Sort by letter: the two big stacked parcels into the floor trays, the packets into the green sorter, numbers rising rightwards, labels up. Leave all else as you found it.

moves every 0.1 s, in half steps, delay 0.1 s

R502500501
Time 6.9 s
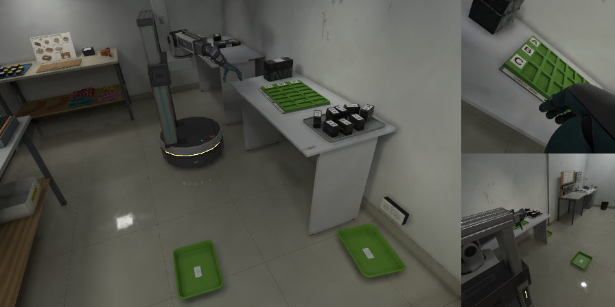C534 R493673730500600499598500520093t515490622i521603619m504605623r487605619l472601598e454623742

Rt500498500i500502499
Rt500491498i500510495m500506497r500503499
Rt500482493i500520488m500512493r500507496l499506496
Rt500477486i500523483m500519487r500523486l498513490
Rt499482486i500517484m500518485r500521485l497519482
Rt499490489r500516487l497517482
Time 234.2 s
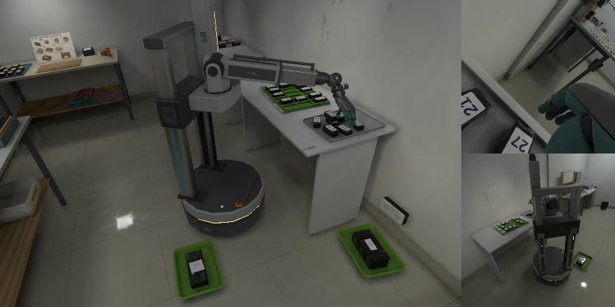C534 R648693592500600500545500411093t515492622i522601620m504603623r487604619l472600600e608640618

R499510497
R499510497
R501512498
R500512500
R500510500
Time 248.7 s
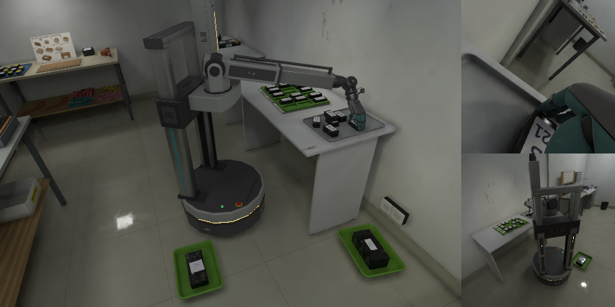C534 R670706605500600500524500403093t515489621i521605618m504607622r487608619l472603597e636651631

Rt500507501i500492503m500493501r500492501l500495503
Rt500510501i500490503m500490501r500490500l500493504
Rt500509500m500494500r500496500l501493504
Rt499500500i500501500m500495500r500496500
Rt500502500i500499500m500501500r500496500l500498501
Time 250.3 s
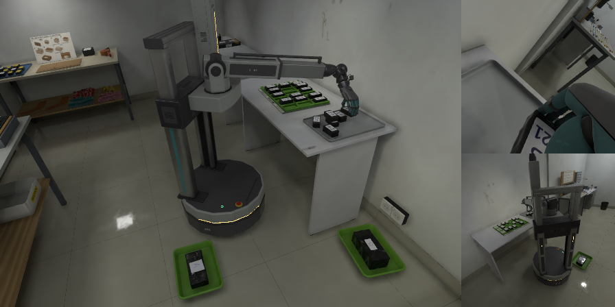C534 R661690622500600500543500410087t515496622i521598621m504597623r487597620l472593603e621638644

R436500615502458501500
R438500616502456501500
R438500616502454501500
R438500616502454501500
R439502614502454501500
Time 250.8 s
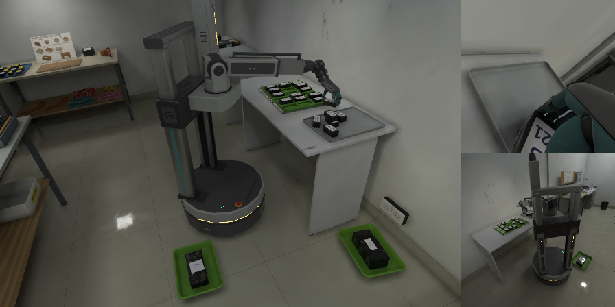C534 R644690654501600499575499434087t515496622i521598621m504597623r488597619l472593603e597637664

R439502614502454501500
R439500614501454503500
R438500616501454503500
R438502616502454501500
R438502616504456501500
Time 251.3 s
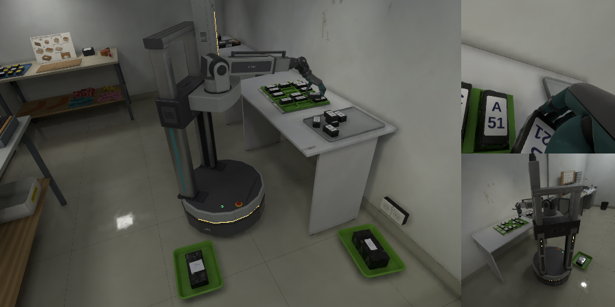C534 R627690686500600498596499471087t515496622i521598621m504597623r488597619l472593603e577637681

R439500614504456501500
R440500615502458501500
R440502617501462503500
R442510611501466503500
R448520600502470501500
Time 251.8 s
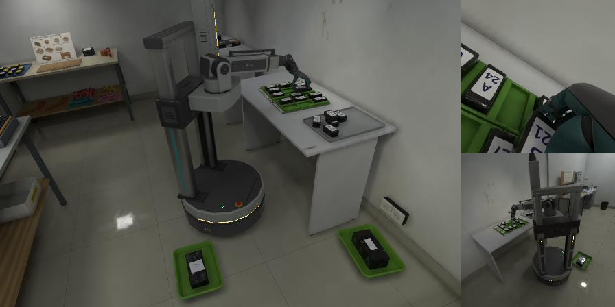C534 R610691718501600499600500510087t515496622i521598621m504597623r488597619l472593603e563637697

R461528573504478501500
R479536541
R494530517502496501500
hold
R501502498
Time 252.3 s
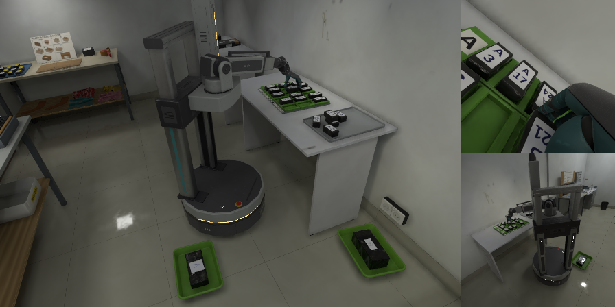C534 R601698735501600499597499526087t515496622i521598621m504597623r488597619l472593603e557643708

Rt499513501i500494501r499498500
hold
hold
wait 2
R503498497t500513501r500497501
hold
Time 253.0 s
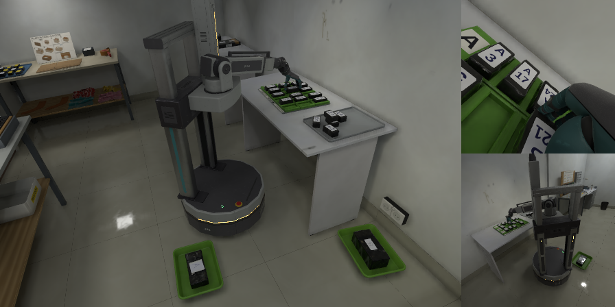C534 R601698735501600500596500526087t515496622i521598621m504597623r487597619l472593603e557643708

hold
hold
R498502499r500498500
R494504498
R494506498
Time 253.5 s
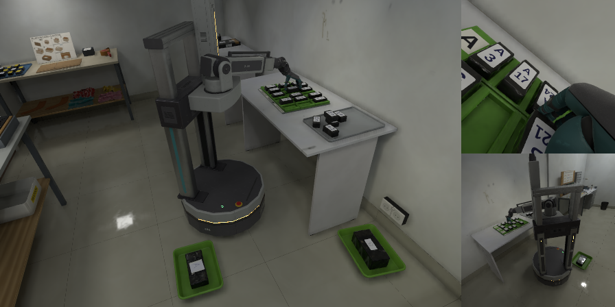C534 R601699735501600500596500526087t515496622i521598621m504597623r487597619l472593603e557644708

R499508497
R501510498
R501510498
R501510498
R501510498
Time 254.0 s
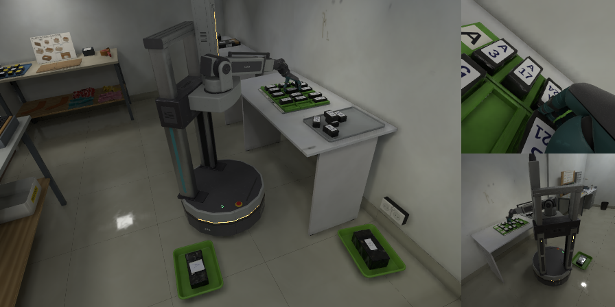C534 R601701735501600500596499526087t515496622i521598621m504597623r487597619l472593603e556646708

R501512498
R501512498
R501510498
R501508498
R501510498t501513501r501497501
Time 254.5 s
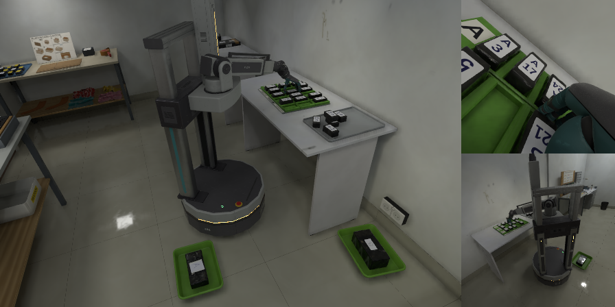C534 R601704735501600499596500526087t515496622i521598621m504597623r487597619l472593603e557648708

R501498498
hold
Rr500498500
hold
hold
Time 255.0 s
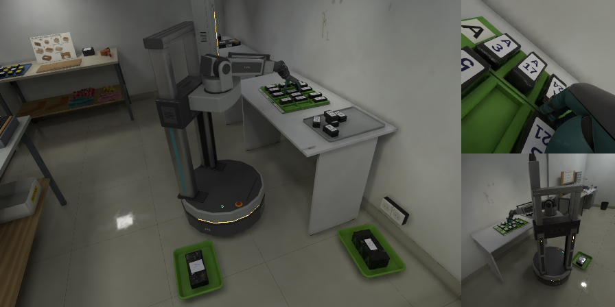C534 R601704735501600499596500526087t515496622i521598621m504597623r487597620l472593603e557648708

hold
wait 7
Rt500512501r500497501
Rt500506501i500497501m500499501r500499500
Rt500499500i500501500m500501500r500501500
Rl500501500
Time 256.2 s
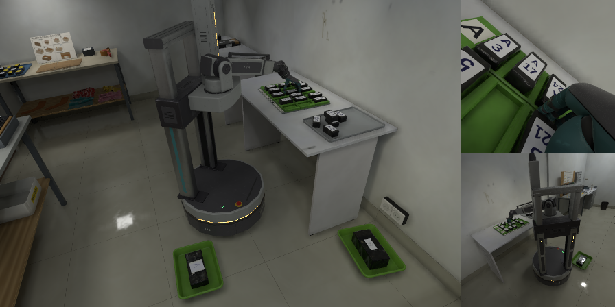C534 R601704735501600500596500526088t515495622i521598621m504598623r487597619l472593603e557648708

Ri500501500r500501500
Rt500499500m500501500r500501500l500502499
Rt500498500i500501500m500502500r500502500
Rt500497500i500502499m500503500r500502500l500502499
hold
R501492496t500496500i500501500
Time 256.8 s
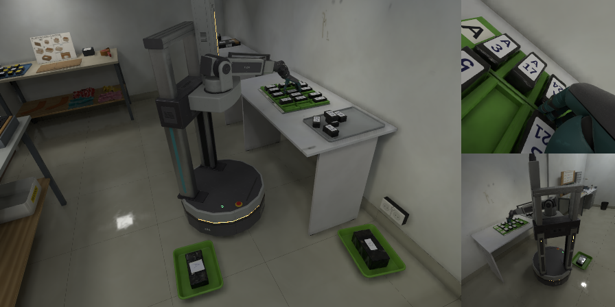C534 R601704735501600499596500526091t515495622i521601620m504600623r487600619l472595602e557648708

R503476492
R507468475500504500500t500499500m500501500r500502500l500501499
R512470449500508500500t500502500i500499500l500504498
R518476419500516500500r501502500
R522480395500526500500
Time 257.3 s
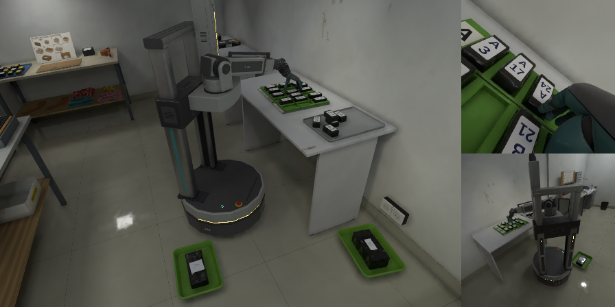C534 R602698727501600500598500522093t515492622i521601620m504602623r487602619l472598600e557643700

R525484382500532500500
R528488374499536502500
R528492372499538502500
R528494374498540499500
R528494374498540499500
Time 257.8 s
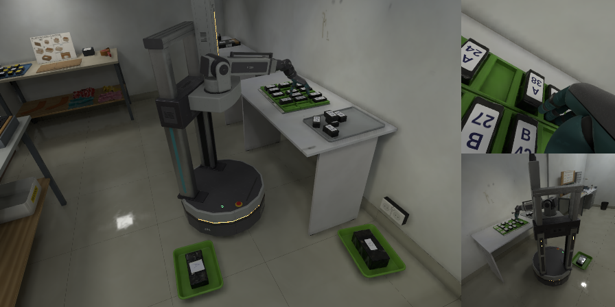C534 R608695698499600500600501494093t515493622i521601620m504602623r488603619l472600600e559640684

R528496372498542499500
R528496372498544499500
R526498371497544501500
R528498372497544501500
R528498372498546499500
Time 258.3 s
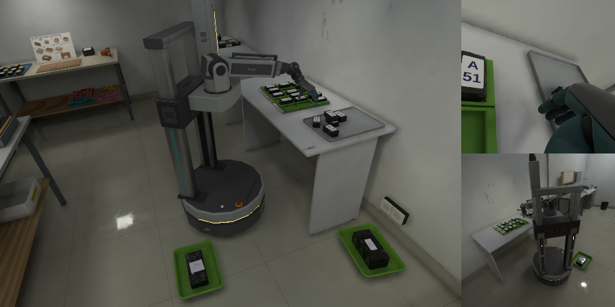C534 R615693661499600501588501453093t515493622i521601620m504602623r488603619l472600600e567639661

R528498374498544499500
R528500374498542499500
R528500372498542499500
R528498372498542499500
R528500372497540501500
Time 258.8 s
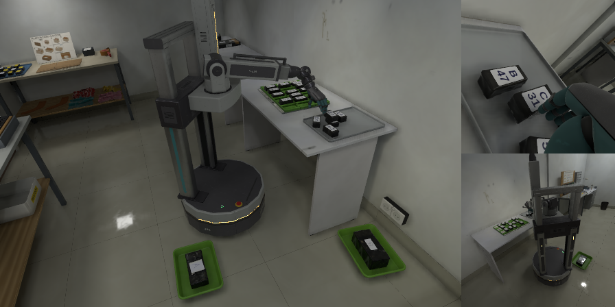C534 R621693631500600501566501425093t515493622i521601620m504602623r488603619l472600600e576639646

R528502372497536501500
R528502378498532499500
R525502388498530499500
R519506409498522499500
R513510439498512499500
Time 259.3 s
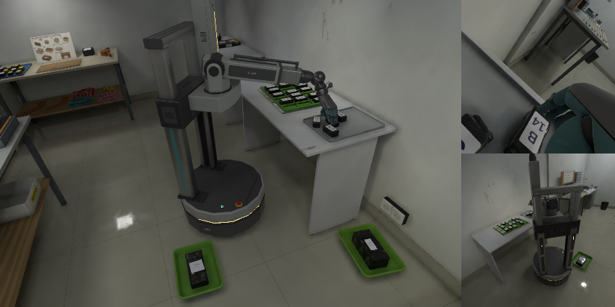C534 R628693599500600501539501408093t515493622i521601620m504602623r488603619l472600600e590639624

R507510468
R504506489
hold
hold
hold
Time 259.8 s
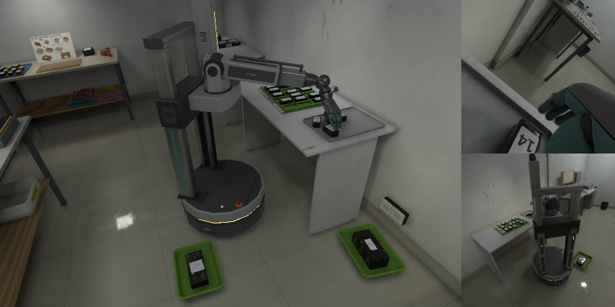C534 R630695590500600500534500406093t515493622i521601620m504602623r488603619l472600600e593641618

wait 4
R501520503t500496500i500504499m500504500r500502500l500503499
R501538504t500495499i500505498m500505499r500504499l500504498
R501542503
R500534500
R501520498r500501500
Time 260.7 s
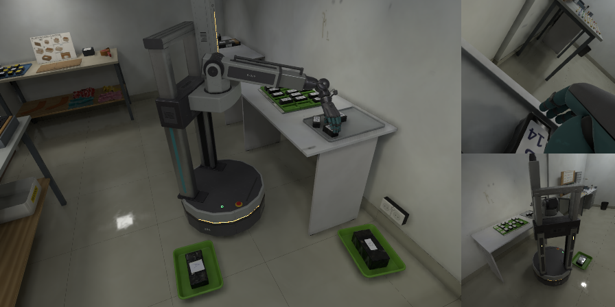C534 R630701591500600500534500406093t515489622i522605618m504606622r488606618l472603598e593646619

hold
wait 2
Rt500504500i500498501m500497501r500497501l500496502
Rt500507500i500495502m500493501r500494501l500494503
Rt500510501i500492503m500490501r500491501l500492504
Ri500491503m500494501r500494500l500495503
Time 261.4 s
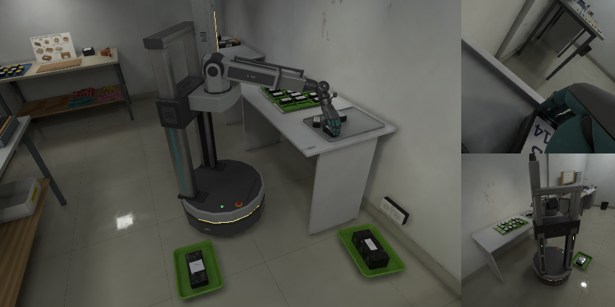C534 R630704591500600500534500406093t515492621i521604619m504604623r488604619l472600599e593648619

Rt500506500m500495500r500496500l500498501
Rt500503501i500504499m500499500
Rt500508501i500503499m500499500
Rt500513501i499499500m500497500
R501492498t500514501r500498500
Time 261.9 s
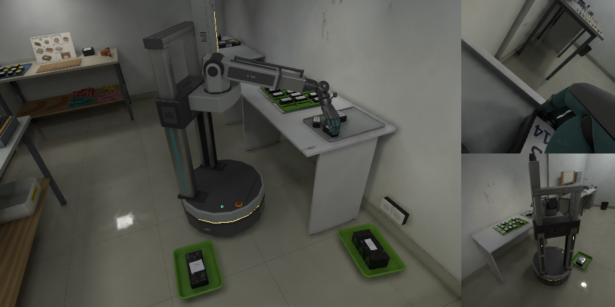C534 R630704591500600500534500406088t515497622i522602620m504599623r488599619l472596602e593648619

R501476498i500496501m500495501r500497501
R500454506500498500500m500494501r500496501
R497432520500492500500
R489430549500484500500
R480442586500476500500t499512500
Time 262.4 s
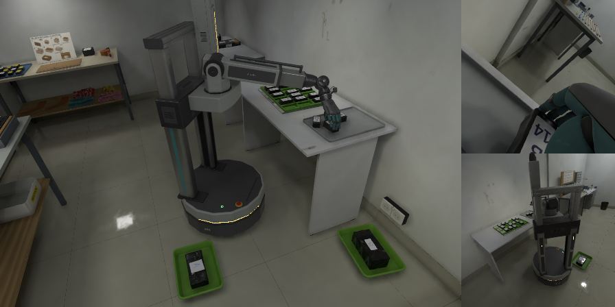C534 R630694593500600500536500407086t516498622i521601620m504599623r487599619l472596602e592640621

R475460614499472502500
R473482624502468501500
R474494629502466501500
R473500630502464501500
R473500630502464501500
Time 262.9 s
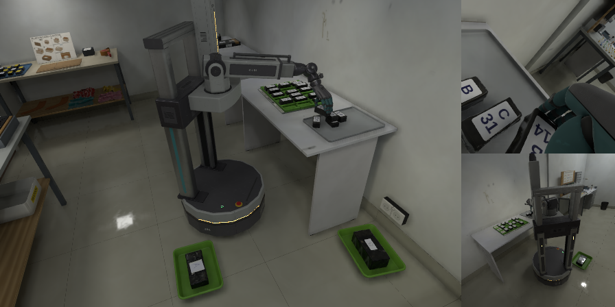C534 R623685623500600499560500420086t516498622i521601620m504599623r487599619l472596602e579632642

R470500632502462501500t498512501
R472502632502462501500
R473502630502460501500
R473500630504460501500
R473500630504460501500
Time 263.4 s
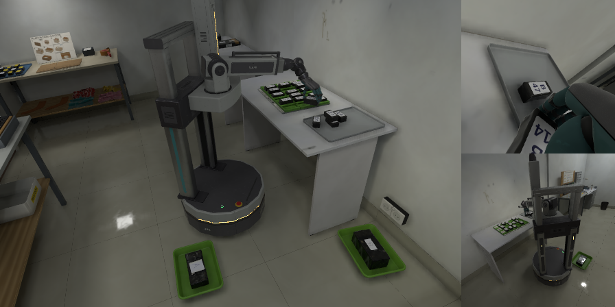C534 R616685659500600499584499445087t515498622i521601620m504599623r487599619l472596602e567632664

R473500630502460501500
R473502630502460501500
R472502632504460501500
R472504632504462501500
R473504630502462501500
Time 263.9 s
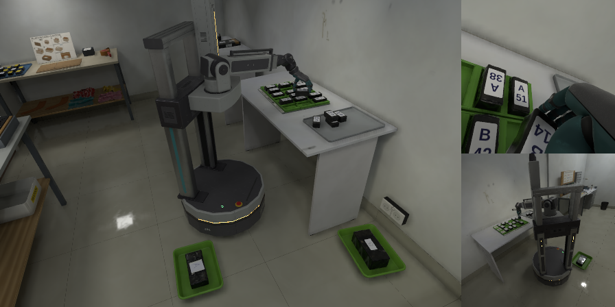C534 R608685695500600499598500479087t515498622i521601620m504599623r487599619l472596602e559632685

R475508631502464501500
R475510631504466501500
R473514630504468501500
R475520625502470501500
R476528615502474501500
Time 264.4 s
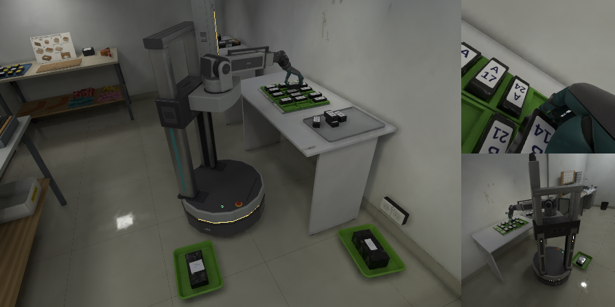C534 R601688730500600499599500512087t515498622i521601620m504599623r487599619l472596602e556634707

R481534589504480501500
R490538552504488501500
R496530522
R500516506
hold
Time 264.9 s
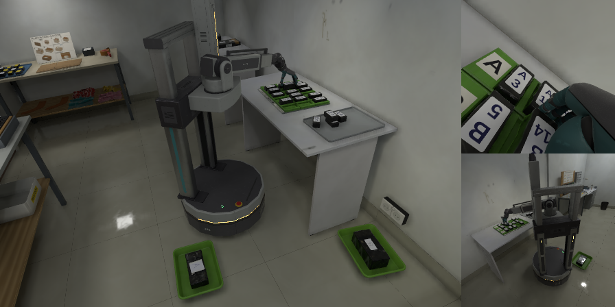C534 R597696750499600500596501526087t515498622i521601620m504599623r487599619l472596602e554642721

hold
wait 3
R503496499
hold
hold
hold
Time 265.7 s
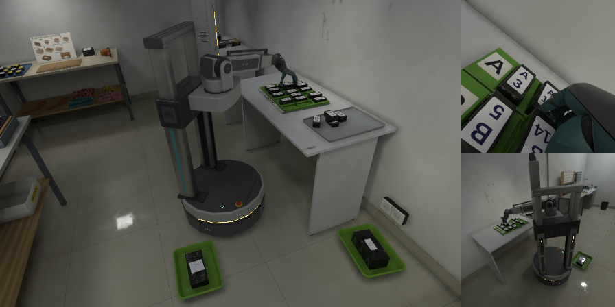C534 R597697751499600500596501526087t515498622i521601620m504599623r487599619l472596602e555642721

R499500496
R497504497
R495508496
R495508496500498500500
R497508497
R501510498
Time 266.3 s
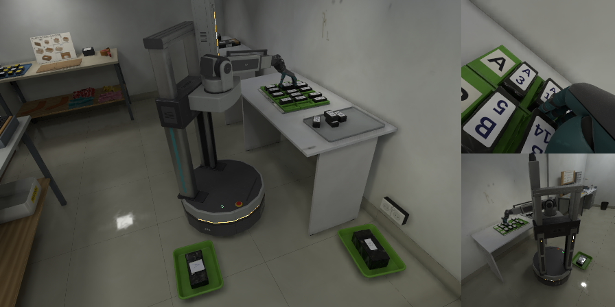C534 R596698750499600500596501527087t515498622i521601620m504599623r487599619l472596602e554643721

R501510498
R501510498
R501510498
R501510498
R501510498
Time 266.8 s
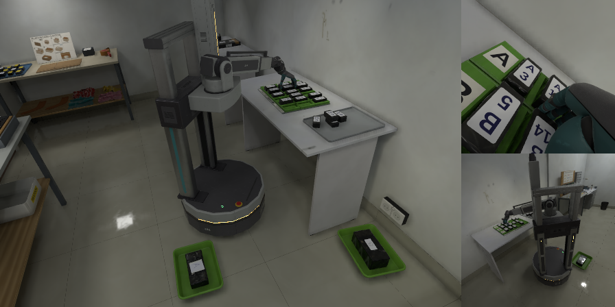C534 R596702750499600500596501527087t515498622i521601620m504599623r487599619l472596602e554646721

R501508498r502496501
R501498498
hold
hold
hold
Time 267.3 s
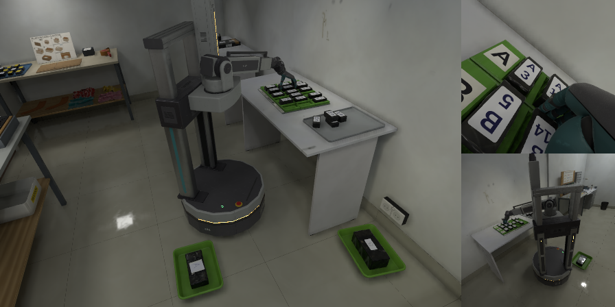C534 R596702750499600500596501527087t515498622i521601620m504599623r488599620l472596602e554647721

hold
Ri499497501r500497501
Rt499509501i500498501m500496500r500498501
Rt500503500i500499500m500499500r500499500
R501496496t500499500i501500500m500501500r501500500
R504484495i500500499r500501500l500501500
R506472489500502500500i500502499m500501500
R516470467500506500500i500501499
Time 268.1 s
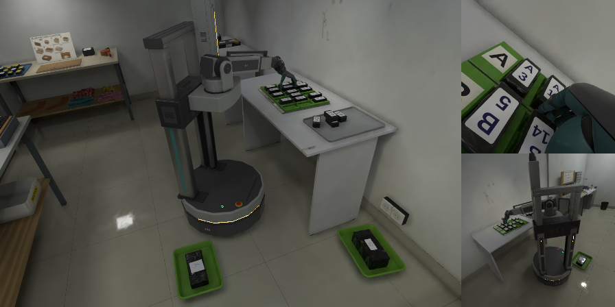C534 R596700750499600500596501527089t515496622i522601620m504600623r488600620l472596601e554646721

R529476442500512500500t500498500m500501500r500502500l500502499
R543480415500522500500t500497500l500503498
R551482397500532500500t500497500i500501500m500501500
R556486388500538500500m500501500
R558490385498542499500i500500501
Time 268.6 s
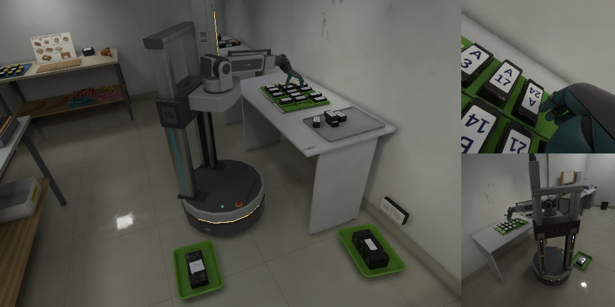C534 R606694730499600501600501508093t515494622i522603619m504601623r488602620l472599600e559640709

R558494385498544499500i500498501r499500500
R558496383498546499500
R560496383498548499500
R560498383498550499500
R558498383498550499500
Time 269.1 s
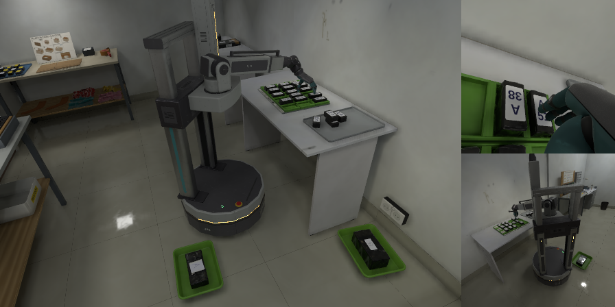C534 R621693699499600501594501466093t515493622i522601620m504602623r487602620l472599600e571639693

R558498383498550499500
R560498383498550499500
R560498385498548499500
R560498383496548499500
R561498382496546499500
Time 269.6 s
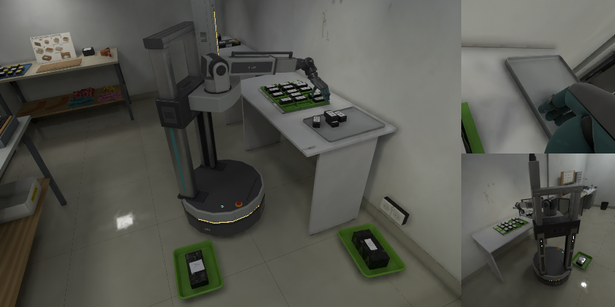C534 R636692668500600501570501428093t515493622i522601620m504602623r487602620l472599600e589638678

R560500383498544499500
R558502385498542499500
R555502392498536499500
R549504403498530499500
R535508432498518499500
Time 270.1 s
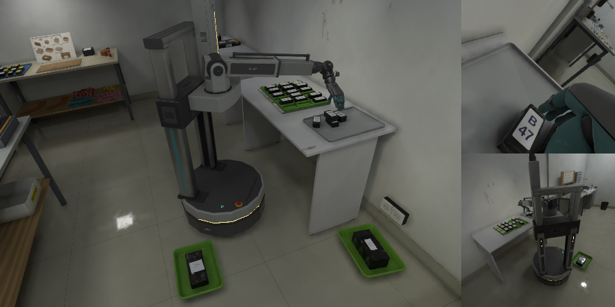C534 R651692638500600500538500408093t515493622i522601620m504602623r487602620l472599600e611639660

R522510457498508499500
R510508478500504500500
hold
hold
hold
hold
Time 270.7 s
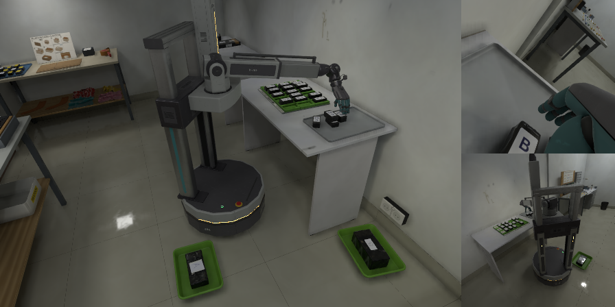C534 R655694630500600500532500405093t515493622i522601620m504602623r487602620l472599600e618641652

hold
hold
R498500499
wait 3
R501500498t500496500i500503499m500504500r500504499l500503498
Rt500495499i500504498m500505499r500505499l500504498
hold
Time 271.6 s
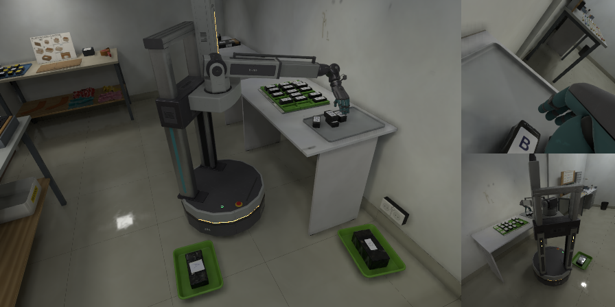C534 R655694630500600500532500405093t515491622i522602619m504604623r487604619l472601599e618641652

hold
R500506500
R502518501
R503530503
R504536501
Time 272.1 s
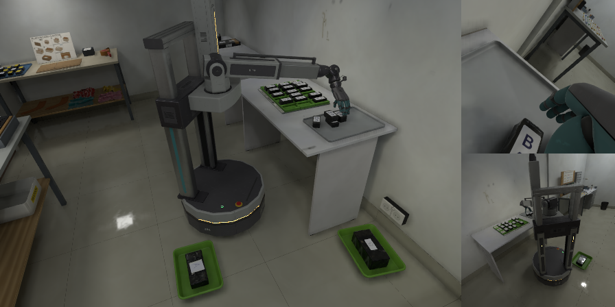C534 R655697631500600500532500405093t515489621i522605618m504607622r487607619l472603597e618642653

R502532501
R499526497
R499518497
hold
hold
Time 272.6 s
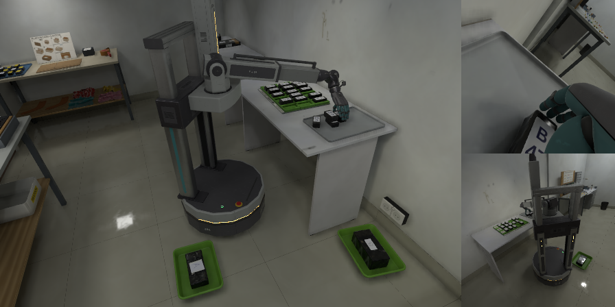C534 R655704631500600500532500405093t515489621i522605618m504607622r487607619l472603597e618649653

hold
Rt500503501i500498501m500496501r500495501l500497502
Rt500507501i499495502m500493501r500491501l500494503
Rt500510501i499492503m500490501r500489500l500492504
Rt500510500i500492503m500495500r500496500
Rt500504500i500494502m500496500r500496500
